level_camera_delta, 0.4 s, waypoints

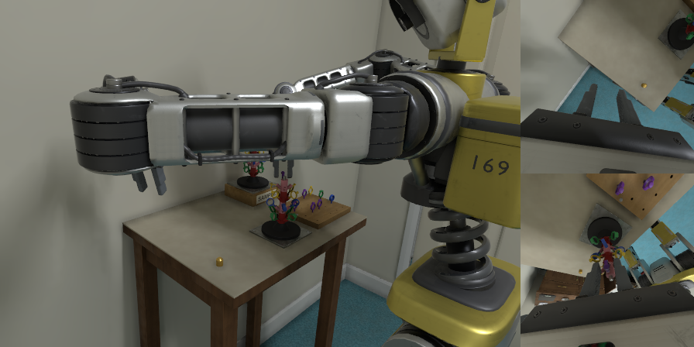R 74 299 913, 2 91 -42, 100 0 5, 24. L -216 280 726, 10 94 32, 95 0 -30, 36. Base. Camera 454, 2 31 95, 100 -5 0

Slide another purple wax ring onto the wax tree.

R508472521505483501500 B500500500
